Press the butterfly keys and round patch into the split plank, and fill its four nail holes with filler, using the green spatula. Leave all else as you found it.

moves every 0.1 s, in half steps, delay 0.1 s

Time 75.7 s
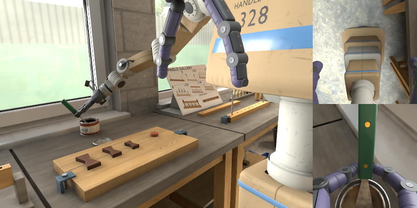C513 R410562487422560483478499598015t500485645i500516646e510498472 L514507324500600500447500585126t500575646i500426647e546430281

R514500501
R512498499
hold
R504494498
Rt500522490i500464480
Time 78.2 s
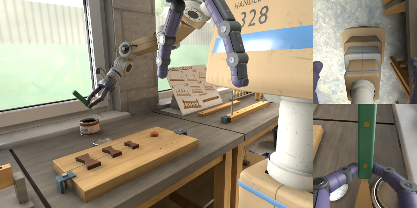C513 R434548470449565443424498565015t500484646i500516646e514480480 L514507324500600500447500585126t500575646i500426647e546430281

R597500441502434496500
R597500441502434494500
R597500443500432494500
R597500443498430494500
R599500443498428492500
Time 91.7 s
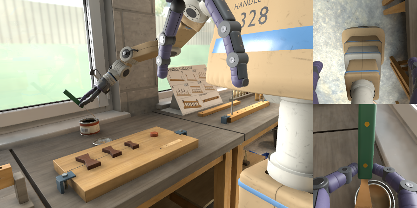C513 R423549477433560456442495581015t500484645i500516646e515485479 L514507324500600500447500585126t500575646i500426647e546430281

R593500443510434494500
R595500443510432494500
R593502445508432492500
R593502445508430492500
R593502447508430492500
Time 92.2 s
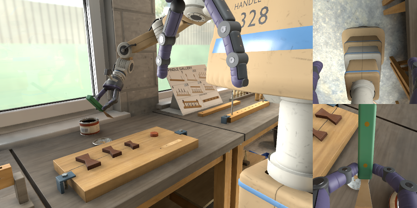C513 R448550462473569432405494532015t500484645i500516646e509473480 L514507323500600500447500585126t500575646i500426647e546430281

R593504447505426490500
R592504449503426488500
R590504449503424488500
R590504449501424486500
R588502456499424486500
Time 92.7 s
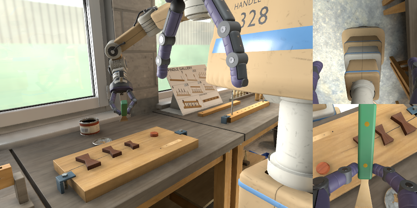C513 R473552449526572436406503466015t500484645i500516646e495468473 L514507323500600500447500585126t500575646i500426647e546430281

R584502458497426486500
R576500464497430486500
R573498470499434486500
R571496474497432488500
R573494478496428490500
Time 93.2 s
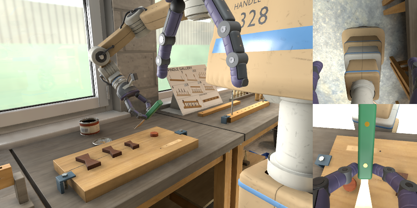C513 R494553440567566466446512416015t500484645i500516646e485469465 L514507323500600500447500585126t500575646i500426647e546430281

R579494482494426490500
R579496484491426488500
R577498484489428489500e457506446
R575498486487432489500e453512438
R568500491489440489500e459512436
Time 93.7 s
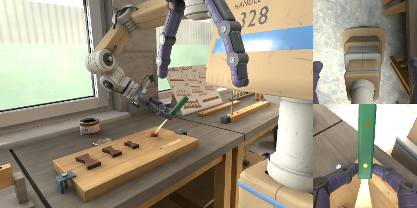C513 R517553437580557519519505402015t500484645i500516646e474470453 L514507323500600500447500585126t500575646i500426647e546430281

R554500493492454492500e467518444
R532498494494472494500e482514465
R514498497
hold
hold
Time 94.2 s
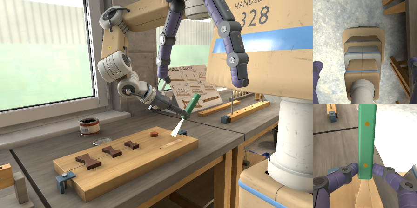C513 R524553437576554535542500409015t500484645i500516646e470473445 L514507323500600500447500585126t500575646i500426647e546430282

hold
hold
hold
R504498500
hold
